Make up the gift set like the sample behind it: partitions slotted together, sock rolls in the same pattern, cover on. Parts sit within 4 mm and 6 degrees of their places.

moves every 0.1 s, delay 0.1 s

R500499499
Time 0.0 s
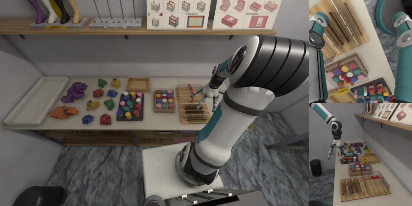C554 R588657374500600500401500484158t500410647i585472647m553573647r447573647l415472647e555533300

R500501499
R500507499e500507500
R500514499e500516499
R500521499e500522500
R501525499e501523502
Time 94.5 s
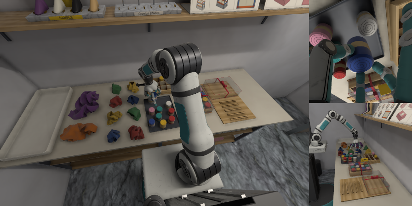C554 R500672404520597510586477545047t500469647i597468641m518525647r481526646l401468640e519548324

R504498533499482502500i498501501l503501502
R504499533500482501500l501501500
R504499533501482501500l501501501
R504499533501482501500i499500500l502501501
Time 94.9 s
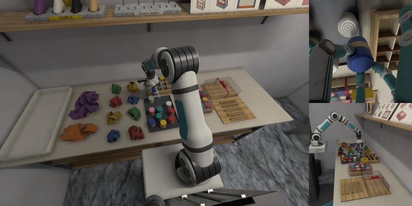C554 R500672419515598514571480567047t500469647i594469643m519525646r482526646l403469642e521553330

R504499532501482501500
R504499532501482501500
R504499533501482501500
R504499533501481500500l501500500
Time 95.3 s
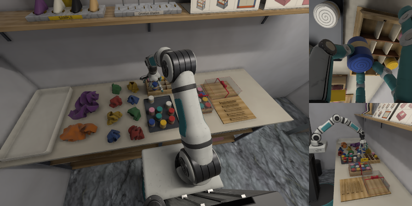C554 R501672433509598518552480583047t500469647i593469643m519525646r482526646l406470643e522559336

R504499533502482500500
R504499533502482500500
R504499532502482500500
R504499533503482500500
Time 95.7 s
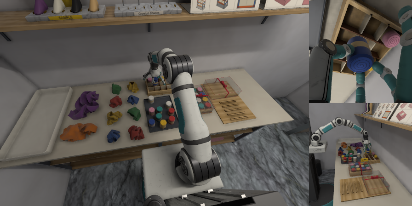C554 R503672448504598521527479594047t500469647i594469643m519525646r482526646l407470643e523568343

R504499533503482499500
R504499532503482499500
R504499532503482499500
R504500531504483500500
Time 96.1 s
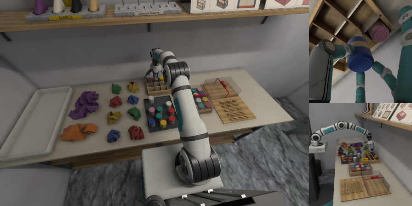C554 R504672464499597525498475597046t500469647i594469643m518525646r482525646l407470643e525584352

R503507524503487500500
R503512515502492500500
R501509506501496499500
R501502501
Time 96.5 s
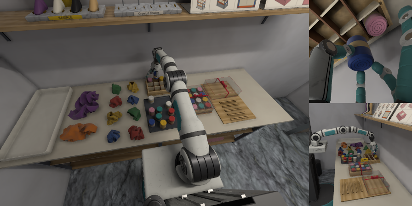C554 R504676471495596527485473595045t500470646i594469643m518525646r483525646l407470643e526595355

R500499499501500500500r501496499
hold
hold
R501508498501500500500
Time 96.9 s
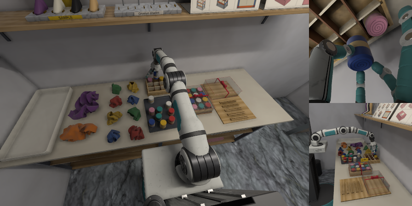C554 R504676472496596527484472595045t500470646i594469643m517525646r482525646l407470643e526596356

R501519497502500500500
R501528497
R501530499
R501528499
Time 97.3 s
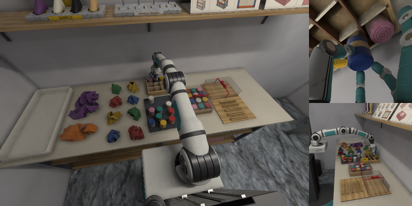C554 R504686471496596529484471594045t500470646i594469643m517525646r482525646l407470643e526597356

R501521499t500504498m499497499r502497499
R501511499t500501500m500499500r501499500
R501505498t500499500m500501500r500501500
Rm500501500r499501500
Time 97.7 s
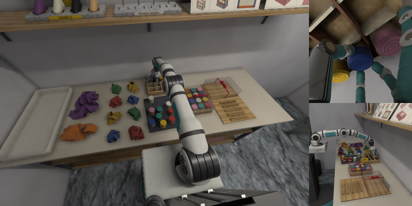C554 R504694471496596529484471594046t500469647i594469643m518525646r482525646l407470643e526603357

R501499499t500499500m501501500
Rt500499500m501501500r499501500
Rt500497500m502502500r498502500
Rt500496500m502503500r497503500
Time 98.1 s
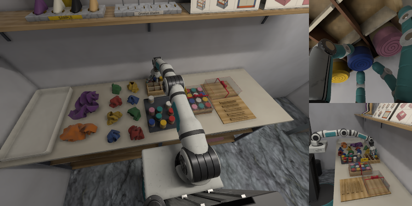C554 R504694472496596529484471594049t500468647i594469643m518526646r481527646l407470643e526604357

Rt500496500i505498497l495498497
Ri511496493m502502500l489496493
Ri515496490l487496492
R501498498i513496491r500501500l489497492
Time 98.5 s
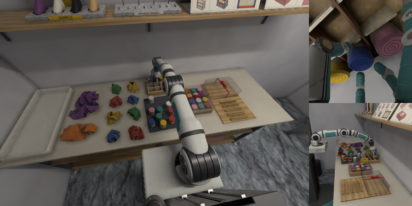C554 R504694472496596529484471594056t500464647i601467639m521529646r479529646l399467639e526604357

Ri508498493l492497493
R501498498i504499496l496499496
Ri503499497l495498495
Ri502499498l494498495
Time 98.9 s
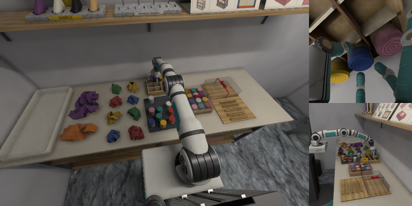C554 R504694471496596529484471594057t500463647i609465633m521530646r479530646l393465634e526603357

hold
R501492498i504499496l497499498
R502479498i504499496l496499497
R504473491500497500500l498499498
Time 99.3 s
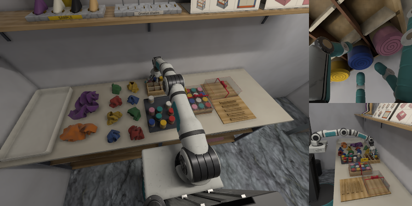C554 R504692471496596529484471594057t500463647i609465633m521530646r479530646l389464631e526602357

R507478478499493500500i502499498
R510484468499491499500
R512490460498489499500
R514496453498486499500i504499496
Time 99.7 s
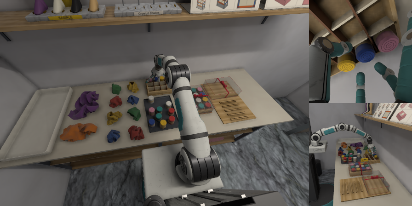C554 R507683462494596528475471592057t500463647i609465633m521530646r479530646l387463629e527585353

R516500448498485498500
R516500447497485498500
R515500447497484499500i502499498
R516501448498484499500
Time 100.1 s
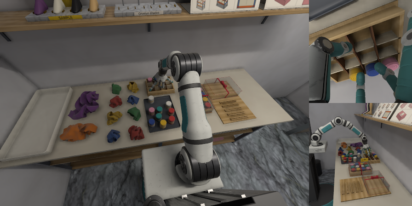C554 R513683440490597524454475585057t500463647i610465632m521530646r479530646l387463629e531566344

R516501448498484499500
R516500448498484499500i504499496
R515500448498484500500
R515500447498485500500
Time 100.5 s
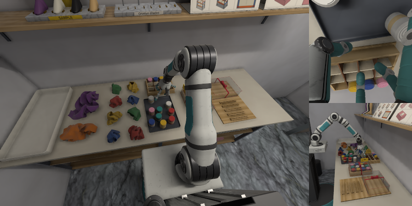C554 R519684418486597519435477572057t500463647i610464632m521530646r479530646l387463629e535553334

R515500448498485500500i503499498
R515500448499484500500
R516500448499484500500
R516500448499484500500i502499498
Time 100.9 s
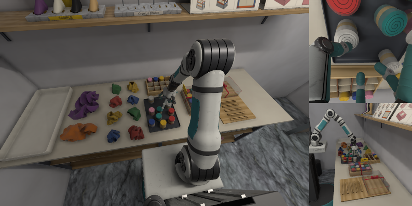C554 R525684396482597514420477556057t500463647i611464630m521530646r479530646l387463629e539545324

R516501448499484501500
R515501448499484501500
R515500449500484501500
R515500450500484501500
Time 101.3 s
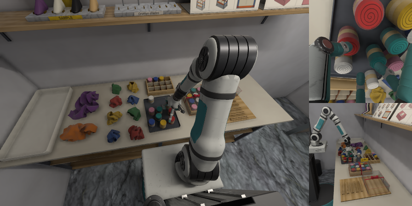C554 R531684374479597509410477536057t500463647i613463629m521530646r479530646l387463629e543538315

R512506460500488501500
R507512474499492500500
R504510487499496500500
R502504496
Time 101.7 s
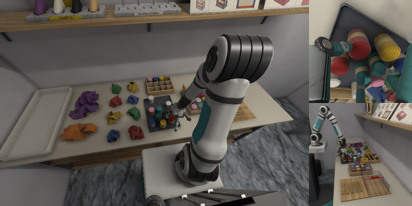C554 R535688360476597506405476522057t500463647i613463629m521530646r479530646l387463629e546536310

hold
hold
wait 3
R500500500
hold
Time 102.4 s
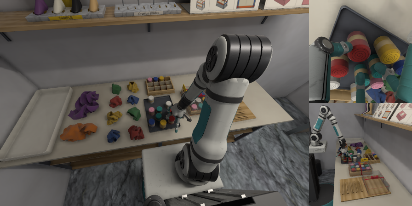C554 R535688359476597505405476521057t500463647i613463629m521530646r479530646l387463629e546536311

hold
hold
R500507499
R500514499t500502500m499499500r501499500
